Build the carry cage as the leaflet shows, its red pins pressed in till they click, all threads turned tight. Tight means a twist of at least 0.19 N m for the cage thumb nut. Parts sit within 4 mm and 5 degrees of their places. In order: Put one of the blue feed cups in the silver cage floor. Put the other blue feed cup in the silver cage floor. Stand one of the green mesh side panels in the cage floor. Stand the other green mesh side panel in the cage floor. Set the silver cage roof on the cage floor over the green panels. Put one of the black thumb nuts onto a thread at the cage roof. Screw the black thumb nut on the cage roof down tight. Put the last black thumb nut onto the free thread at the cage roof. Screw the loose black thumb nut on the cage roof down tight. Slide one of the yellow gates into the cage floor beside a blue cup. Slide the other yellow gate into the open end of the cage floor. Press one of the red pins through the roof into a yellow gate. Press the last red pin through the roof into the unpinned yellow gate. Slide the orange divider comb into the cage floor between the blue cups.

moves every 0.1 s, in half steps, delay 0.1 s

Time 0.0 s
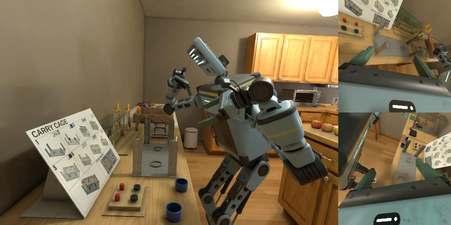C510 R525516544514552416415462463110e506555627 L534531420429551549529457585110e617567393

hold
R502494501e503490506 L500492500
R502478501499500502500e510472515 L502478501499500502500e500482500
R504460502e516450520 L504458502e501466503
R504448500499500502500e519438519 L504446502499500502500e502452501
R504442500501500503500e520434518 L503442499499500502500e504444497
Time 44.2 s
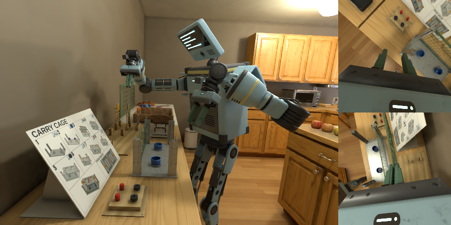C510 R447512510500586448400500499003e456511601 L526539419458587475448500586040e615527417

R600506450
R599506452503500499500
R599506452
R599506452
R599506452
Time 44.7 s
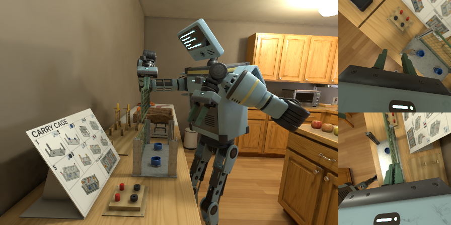C510 R474514497501587450400500499003e458511588 L526539419458587475448500586040e615527417

R601504453
R599504452501498498500
R599508452503498499500e532496424
R590514456
R577520463
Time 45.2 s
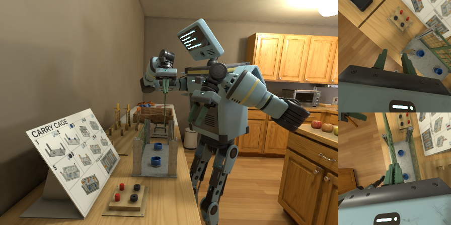C510 R501516484501587451400500499003e464510570 L526539419458587475448500586040e615527417

R549524477
R524522490
R506514497
R500504500
hold
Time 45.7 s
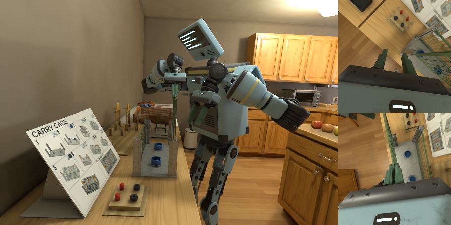C510 R510521479501587451400500498003e469511562 L526539419458587475448500586040e615527417

hold
R502508508
R504518514501500503500
R503522511
R502520505
R500518500
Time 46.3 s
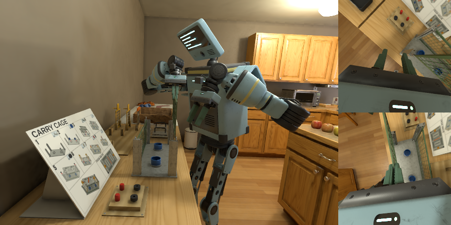C510 R511525481500587451400499498003e468513563 L526539419458587475448500586040e615527417

R501514498
R500508496
R500506496
R501506498497500501500
R501508503496500500500
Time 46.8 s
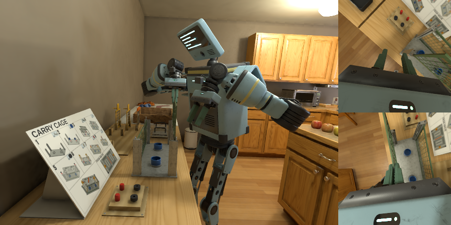C510 R511528480500587451400499498003e468515563 L526539419458587475448500586040e615527417

R501510507494500499500
R501512507494500499500
R499518506
R500522504
hold
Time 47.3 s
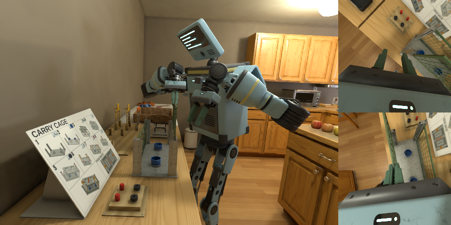C510 R511532482500585447400499498003e467519566 L526539419458587475448499586040e615527417

R501504503
hold
hold
R500512500
R500526500
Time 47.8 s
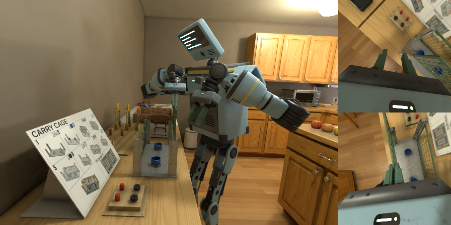C510 R511534482500585447400499498003e467520567 L526539419458587475448500586040e615527417

R500548500
R500566500
R499578502
R501580503
R502580501500502500500
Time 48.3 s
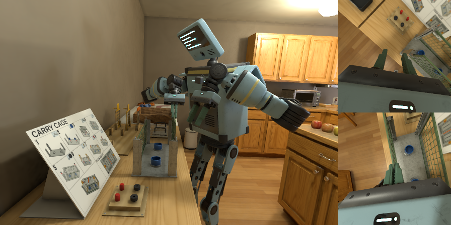C510 R511548482500585447400499498003e467529571 L526539419458587475448499586040e615527417

R500576500
R499562502
R499546502
R502528501
R500514500
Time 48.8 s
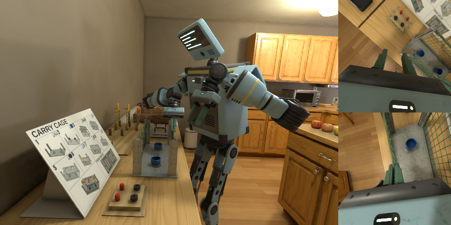C510 R511567482500585447400500499003e469539575 L526539419458587475448500586040e615527417

hold
R499504502502500501500
hold
hold
R500504500502500501530
hold
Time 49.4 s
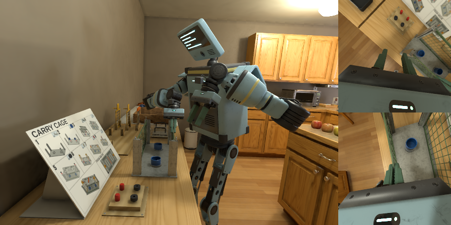C510 R511568482500584446400499499004e470540576 L526539419458587475448500586040e615527417

R500502500
hold
hold
hold
R501494503
R500482504
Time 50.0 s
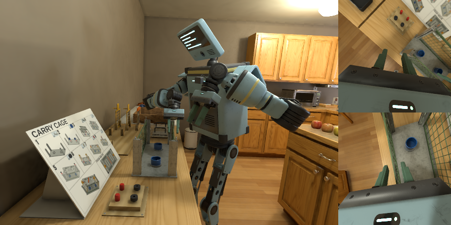C510 R511568482500585447400499499033e470540576 L526539419458587475448500586040e615527417

R500466509
R500450513
R500446513
R501458510
R502474505
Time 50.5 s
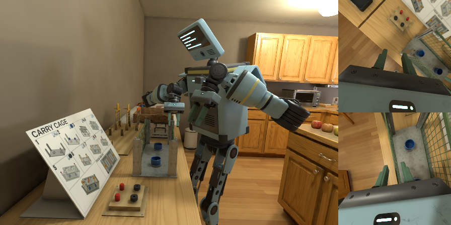C510 R511559485500585447400499499033e468535575 L526539419458587475448499586040e615527417

hold
hold
hold
B499501497
B498502486
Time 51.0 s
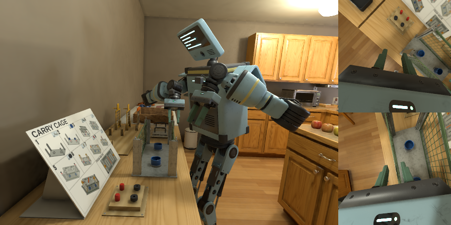C510 R511556485500585447400499499033e467534575 L526539419458587475448500586040e615527417

R500500500 B495504472
B493507458
B491510446
B490511436
B489512430
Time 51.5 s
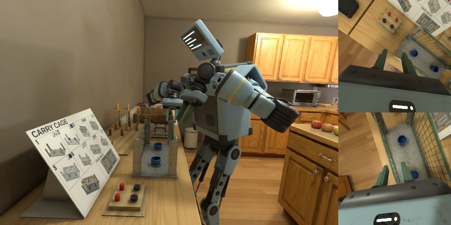C510 R506556494492585448401499513033e475534586 L512539426455587481461500592040e602527412

B488512427
B488512427
B489512431
B490511437
B492509446
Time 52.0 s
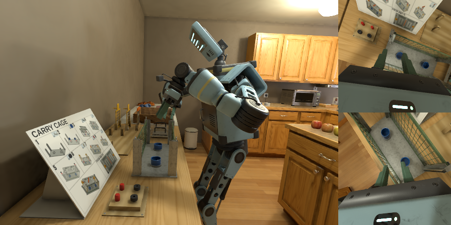C510 R502555510480585451407499536033e495534609 L491539442452587493484500599040e573527407

B494507459
B496504473
B498502487
hold
hold
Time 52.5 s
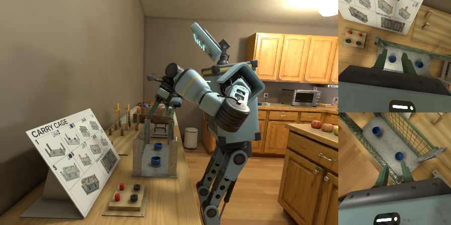C510 R501555518473585454413499549033e508534618 L481539453451587499498500600040e557527407

hold
hold
R499494515500504500506 L501504514
R497488535501510498500 L502510533
R492486564502516496500 L501516560
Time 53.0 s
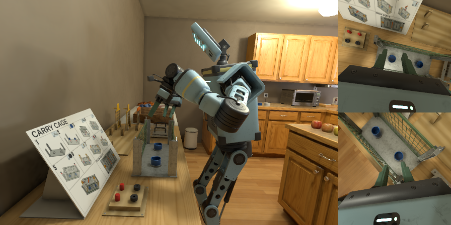C510 R501555520473585455414499550039e508534618 L481540455451587499498499600040e557528407

R487488586505522496500 L503522582
R486502600505528496500 L505528596e442516539
R487518602505530496500 L503528599e440498535
R488530605504530497500 L504528600e437494541
R488536605504528497500 L505530599e436500550
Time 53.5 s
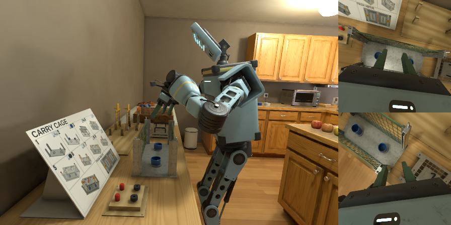C510 R498555544466587464428500569039e512533636 L482547478451587499497500600040e543532416

R487534607504528497500 L504528600e435492551
R487536607504530497500 L504530600e435486556
R487538607503530499500 L505530599502502501500e437484561
R487536607502530501500 L505528599e439476565
R489536608502530501500 L505530599e441482575
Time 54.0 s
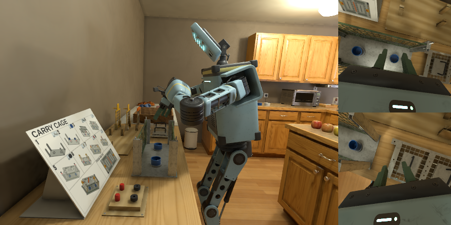C510 R494565573460588476449500586039e527535659 L483555505451587500498499600040e525530431

R487534607502530501500 L504528600e446484582
R487536607502530501500 L505532599e453490586
R487534607501530503500 L504530598e460496590
R487536607501530503500 L506532597e466492591
R487536607501530503500 L506532597e472494592
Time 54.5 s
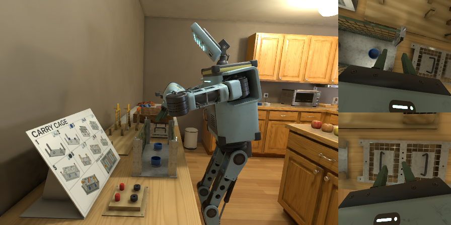C510 R490575602454588489475499597039e548531677 L484564532452587500498499600040e512526454

R486534604500528504500 L503532595
R489534594500526504500 L505536594
R491522570500520504500 L505536594
R496514541501512503500 L505536594
R497508519 L505536596
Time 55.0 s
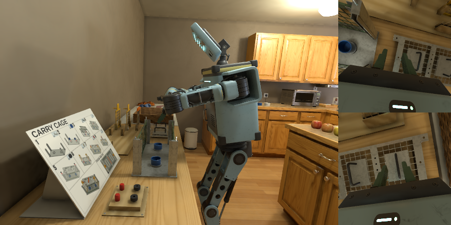C510 R488583626449586500498499600039e563523686 L485573557452588500498499600040e507528479

L505536594
R500500500 L503536591
L503534582
L504524559
L501514535
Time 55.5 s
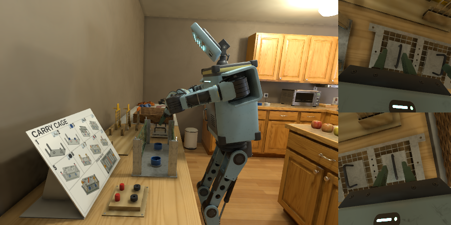C510 R487584627449586501499499600039e564523686 L486582579452588500498499600040e512532503

L500506513
L501502503
L500500500
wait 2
R498506499498500499500 L497506501499500502500
R495514497 L497514501
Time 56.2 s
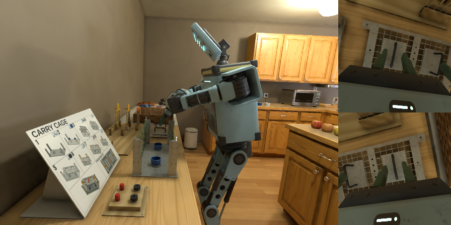C510 R487584627449586500499499600039e564523686 L487584584452588500498499600040e513533508

R495524497497500496500 L496524503500502500500
R492530498 L496530503498502499500
R494530499 L497530501
R498528499498500499500 L499528502
R501520498 L500520500
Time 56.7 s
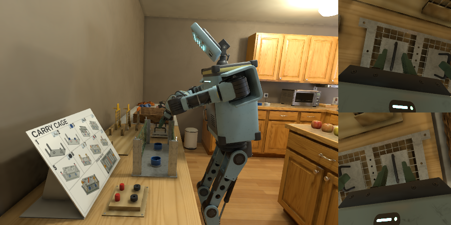C510 R486589626451587499499500600039e562526685 L486589584451587499499500600040e515535509

R500514500 L498512499
L498506499
hold
hold
R500500500500500500460 L500500500500500500460
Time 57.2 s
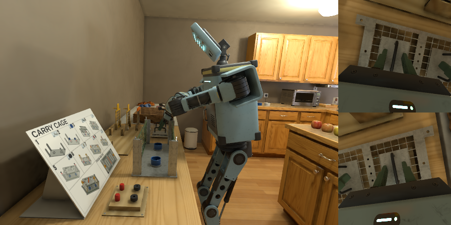C510 R486593626451587498499501600039e562527685 L485593584451587499499500600040e515537509

hold
hold
hold
hold
hold
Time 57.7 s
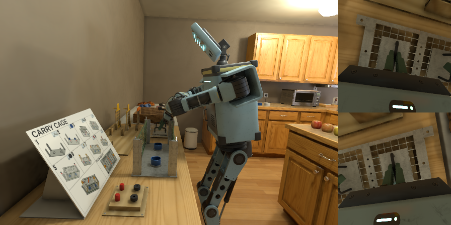C510 R486593626451587499499501600007e562527685 L485593584451587499499500600008e515537509

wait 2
R501492498 L502492501
R501480498 L502482501
R498460495 L499462497
R500444488 L500444491
R500426479 L502426480
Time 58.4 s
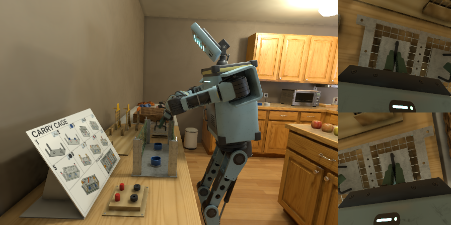C510 R486588626452587499499501600007e562526685 L485588584451587499498500600007e514535508

R500416470e479482497 L501416473
R499408465e472484494 L499408468e476452469
R500406463e466488491 L499406465e473430467
R500404463499500502500e462490486 L500402463e477426467
R501408462e453492481 L501408464e480428466
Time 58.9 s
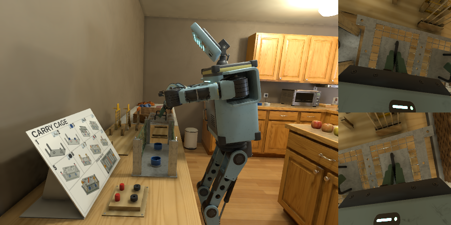C510 R486565618452588499499501600007e557522684 L486565576451587499499500600007e508523501

R498414458e447492476 L500414459e483418461
R498428449 L500426450e487416452
R500450434 L502448435e492442436
R499474418 L503474420e495476422
R498492408 L500490409
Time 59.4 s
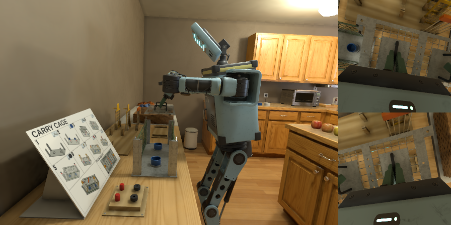C510 R486547604452587499499500600007e541521676 L486547562451587499499500600007e504504489

R498496403497500501500e419506426 L500494404
R500500400e424478426 L501498402
R502498401e430454428 L503498403
R502496401e435450423 L503498403
R502498401e442454418 L503500403
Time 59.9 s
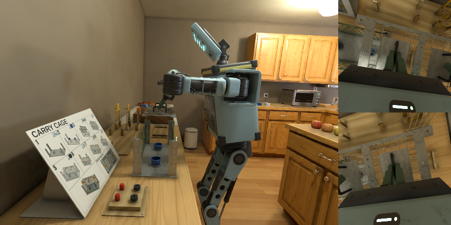C510 R486546578451587499499500600007e519518657 L486546536451587500499500600007e506504463

R500500400498500499500e447454414 L503502403
R500496400e456456410 L502498405
R502498401e464476407 L502500405
R502496401e470486404 L503498403
R501498398e477474405 L503500403
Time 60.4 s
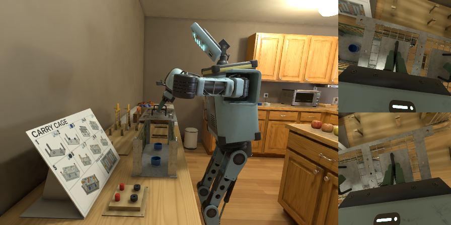C510 R486546552451587500499500600007e506507632 L486546510451587500499500600007e517505437

R500500400e483472406 L503500403
R500496400497500501500e490484406 L502498405
R502498401e497496405 L503500403499500497500
R501496398 L503498403e587508436
R501498398 L503500403e591508442
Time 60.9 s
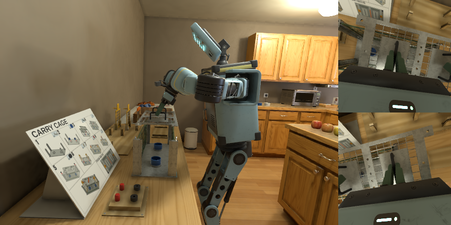C510 R487546526452588500499500600007e502503606 L486546484451587499499500600007e538506415

R501502402 L502504408e588502452
R500498413 L501500419
R500502438 L502504442
R501504462 L502506467
R498500483 L500502487
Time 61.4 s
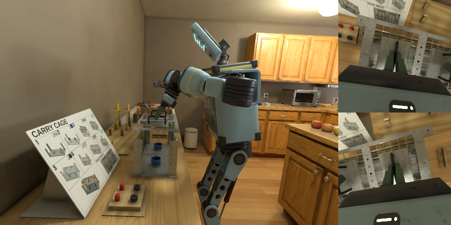C510 R487547505451587500499500600007e506502584 L487547463451587499499500600007e559506403

R498498495497500501500
hold
hold
R500500500 L502502505
R500502500 L502504505
R501506503 L503508506
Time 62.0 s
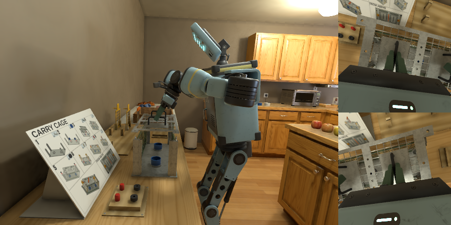C510 R487547504451587500499500600007e506503582 L487547461451587499498500600007e561506402

R503506504 L504508509
R504506502 L505508507
R502504501 L503506506
hold
hold
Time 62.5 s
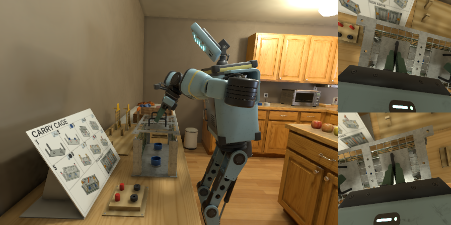C510 R488549504451587499499500600007e506504582 L487549462451587499498500600007e561507402

R500498500
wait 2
R500500500499500502500 L502502505502500501500
R500504500 L502506505
R501508498 L503510504
R501512498 L501512503500502500500
R500514500 L500516504
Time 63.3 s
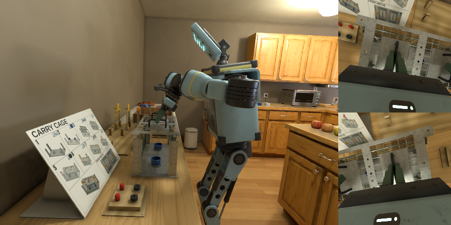C510 R488551504451587500499500600007e506504582 L488550462450587499498500600007e562507402

R500516500499500502500 L502518505
R500516500 L502518505
R501516498 L503516504
R498512499 L500514504
R498508499 L500510504
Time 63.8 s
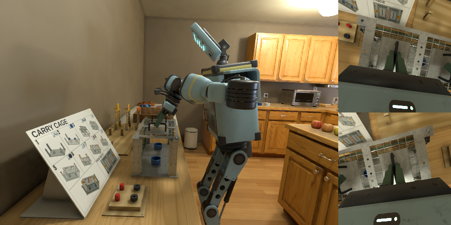C510 R488555504450587500499500600007e506507582 L488555462450587499498500600007e562509402

R500504500
L502504505
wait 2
R500502500497500501533 L502506505502500501533
hold
L499504502500500500500
R499500502
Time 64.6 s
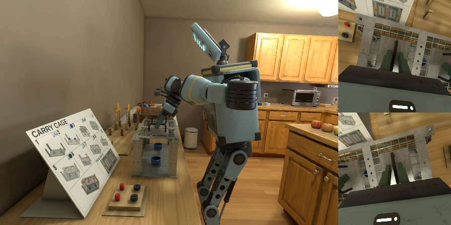C510 R488556504450587499499501600027e506508583 L488556463450587500498500600027e562509402

hold
hold
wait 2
R502488501 L503486499
R504472502 L505470498
R506456510 L506454489502498496500
